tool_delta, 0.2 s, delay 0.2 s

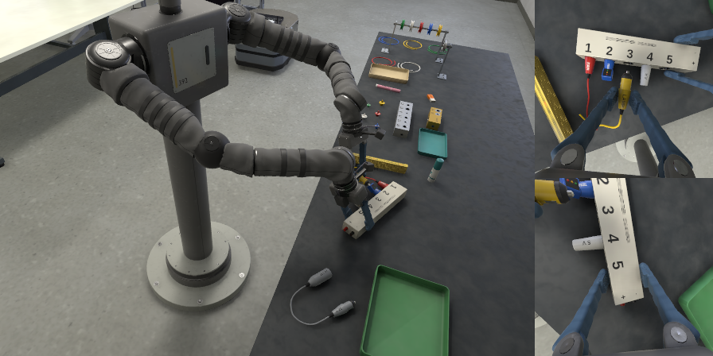R 323 841 755, 43 90 1, 65 -30 -70, 59. L 338 795 913, 24 93 -26, -75 1 -66, 22. Camera 872, 3 67 74, 100 -5 0

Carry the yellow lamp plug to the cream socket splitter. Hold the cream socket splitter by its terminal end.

R498495506500500502491 L502501514500500500478
